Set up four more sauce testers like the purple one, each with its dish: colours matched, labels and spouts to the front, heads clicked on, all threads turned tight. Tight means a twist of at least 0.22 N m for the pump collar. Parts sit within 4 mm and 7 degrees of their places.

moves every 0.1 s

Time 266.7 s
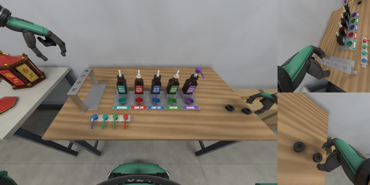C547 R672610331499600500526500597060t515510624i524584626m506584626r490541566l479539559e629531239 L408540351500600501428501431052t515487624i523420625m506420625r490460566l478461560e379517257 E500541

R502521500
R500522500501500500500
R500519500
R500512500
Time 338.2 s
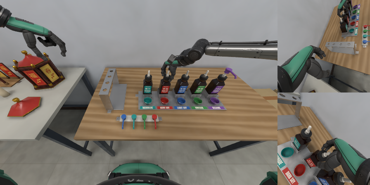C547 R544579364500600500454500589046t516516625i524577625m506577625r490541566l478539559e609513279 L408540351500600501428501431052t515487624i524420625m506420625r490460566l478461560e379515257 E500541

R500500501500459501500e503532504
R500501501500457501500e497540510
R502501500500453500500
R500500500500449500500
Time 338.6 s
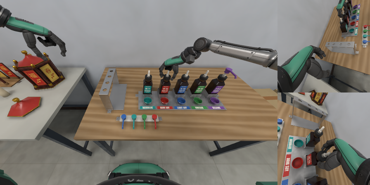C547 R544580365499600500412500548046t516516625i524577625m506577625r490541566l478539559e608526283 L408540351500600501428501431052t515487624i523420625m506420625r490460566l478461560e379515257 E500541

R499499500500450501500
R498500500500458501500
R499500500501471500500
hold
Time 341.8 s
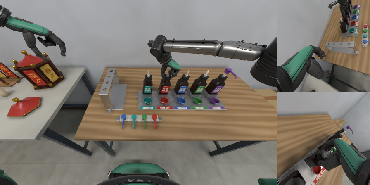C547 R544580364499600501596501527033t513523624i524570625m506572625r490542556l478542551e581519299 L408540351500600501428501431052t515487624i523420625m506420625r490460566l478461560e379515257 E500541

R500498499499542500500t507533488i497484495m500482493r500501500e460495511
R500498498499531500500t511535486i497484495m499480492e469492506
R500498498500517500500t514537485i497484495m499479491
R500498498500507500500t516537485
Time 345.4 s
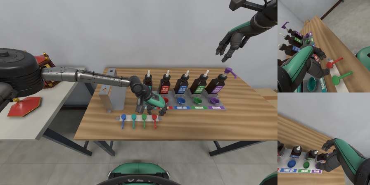C547 R593540351499600501529499596052t515513624i523580626m506580625r490540566l479539560e624511253 L524605319501600501400501501039t515480624i524426625m506426625r490460566l479461559e424529300 E500541

hold
hold
hold
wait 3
R499500499
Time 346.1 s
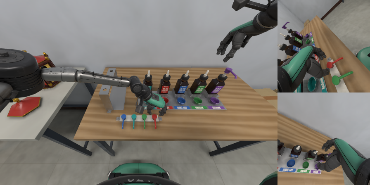C547 R594540351499600501528499596052t515513624i523580626m506580625r490540566l479539560e625512252 L524605319501600501400501501039t515480624i524426625m506426625r490460566l479461559e424529300 E500541

hold
hold
L500501500
L500506500
L500513500499499501500
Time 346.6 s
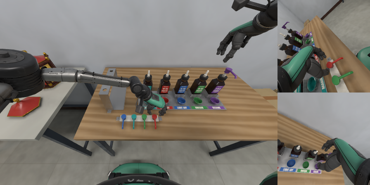C547 R594540351500600501528499596052t515513624i523580626m506580625r490540566l479539560e625512252 L524606319501600501400501501039t515480624i524426625m506426625r490460566l479461559e424530300 E500541

R500500500 L500521500
L500525500500499500500
L500523500e506510501
L500517500
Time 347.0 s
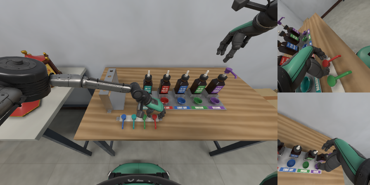C547 R594540351500600501528499596052t515513624i523580626m506580625r490540566l479539560e625512252 L524615319500600500400500499039t515480624i524426625m506426625r490460566l479461559e426534300 E500541

L500509500
L499504500
L500501500
hold
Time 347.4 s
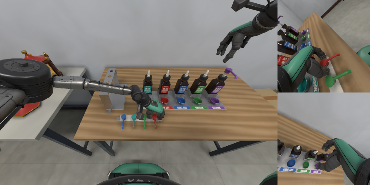C547 R594540351500600501528499596052t515513624i523580626m506580625r490540566l479539560e625512252 L524618319500600501400500499039t515480624i524426625m506426625r490460566l479461559e426535301 E500541

hold
hold
Lt500495500i500505500m500506500
Lt500489500i500510500m500512500
Lt500489500i500511500m500512499
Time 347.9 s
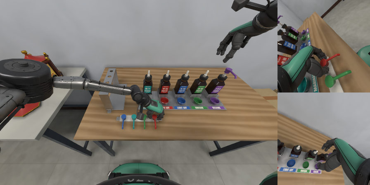C547 R594540351499600501528499596052t515513624i523580626m506580625r490540566l479539560e625512252 L524618319500600501400500499024t515473624i524434625m506435626r490460566l479461559e426535301 E500541

Lt500491500i500505500m500506499
Lt500502500i500504500m500501500
Lt500493498i499503499m500505498r500500499l500500499
Lt501484494i499508497m500509496r500500497l500500497
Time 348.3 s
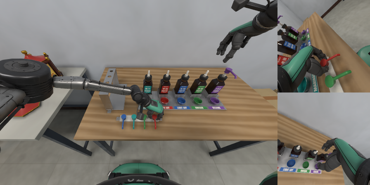C547 R594540351499600501528499596052t515513624i523580626m506580625r490540566l479539560e625512252 L524618319500600501400500499018t515471624i523438625m506438625r490460566l479461559e426535301 E500541

Lt502479493i499508497m499510496
Lt501485495i499506498m499508497r500500497l501500497
Lt501485496i499507498m499509497r500500497
L500495499l501499498
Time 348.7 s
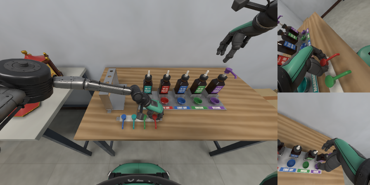C547 R594540351499600501528499596052t515513624i523580626m506580625r490540566l479539560e625512252 L524618319500600501400500499016t515469624i523438625m506438625r490460562l479461555e426535301 E500541

L500488500r500500497l500500498
L500477500
L499466501r500499497l500500498
L500459500e494477499
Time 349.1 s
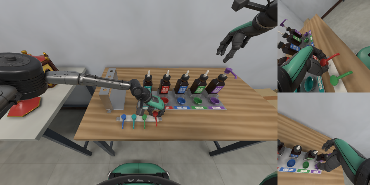C547 R594540351499600501528499596052t515513624i523580626m506580625r490540566l479539560e625512252 L524607319501600501400501499016t515469624i524439625m506438625r490460558l479460553e424531300 E500541

L500457500e494476498
L500462500r500499498l500499499e496480498
L500470500
L500482500
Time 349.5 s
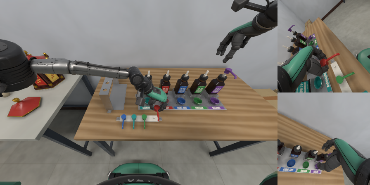C546 R594541351499600501528499596052t515513624i523580626m506580625r490540566l479539560e625512252 L524594319501600501400501499016t515469624i524439625m506438625r490459557l478459552e422523300 E500541

Lr499499499l500499499
hold
L500500500
hold
B502499500
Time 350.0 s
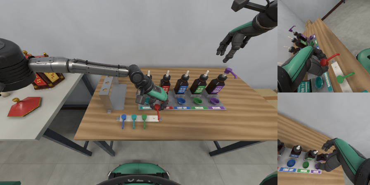C547 R594541351500600501528499596052t515513624i523580626m506580625r490540566l479539560e625512252 L524593319500600501400500499016t515469624i524439625m506438625r490458556l478458551e422523299 E500541

B509494500
B519488500
B527482500
B532478499
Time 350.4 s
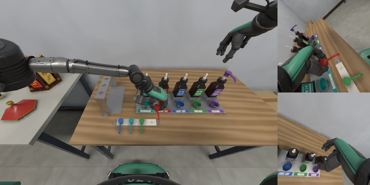C546 R594540351500600501528499596052t515513624i523580626m506580625r490540566l479539560e624512251 L524593319501600501400501499016t515469624i524439625m506438625r490458556l478458551e421523298 E500541

B533477499
B531479499
B524484500
B515490500
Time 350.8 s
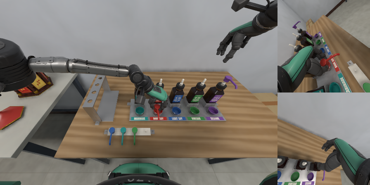C547 R594541351499600500528500596052t515513624i523580626m506580625r490540566l479539560e623512250 L524593319500600500400500499016t515469624i524439625m506438625r490458556l478458551e421523298 E500541

hold
hold
hold
hold
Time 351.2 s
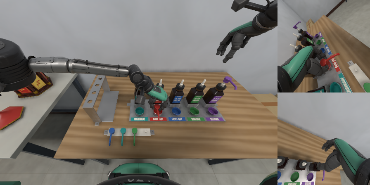C546 R594540351500600501528499596052t515513624i523580626m506580625r490540566l479539560e625512253 L524592319501600501400501499016t515469624i524439625m506438625r490458556l478458551e422523300 E500541

hold
hold
hold
hold
